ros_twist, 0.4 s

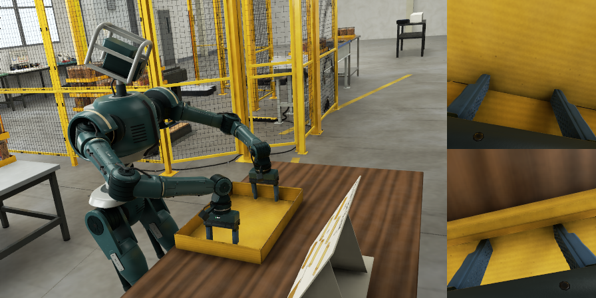R 501 -197 16, 0 -11 -99, -100 2 0, 80. L 516 195 16, 1 9 -100, -100 2 0, 80. Base. Camera 1063 -1251 730, -42 85 -30, 90 42 -9

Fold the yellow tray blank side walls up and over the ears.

right_twist: {linear: {x: -0.001, y: -0.045, z: -0.011}, angular: {x: -0.01, y: 0.00, z: 0.01}}
right_gripper: {position: 0.080}
left_twist: {linear: {x: 0.001, y: 0.046, z: -0.011}, angular: {x: 0.00, y: 0.00, z: 0.00}}
left_gripper: {position: 0.080}
cmd_vel: {linear: {x: 0.000, y: 0.000}, angular: {z: 0.000}}
